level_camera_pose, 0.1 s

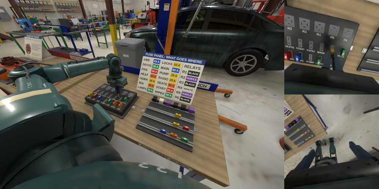R 394 46 44, 0 100 0, 73 0 -68, 110. L -144 390 475, -1 100 0, 90 1 -44, 8. Base. Head 43 40. Camera 486, 0 64 77, 100 0 0
R599511261500600500573500432110 L464597369499600500590501456008 B500500500 E500500

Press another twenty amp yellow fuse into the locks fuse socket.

R599512261 L464600368499600501591501458000 E499500
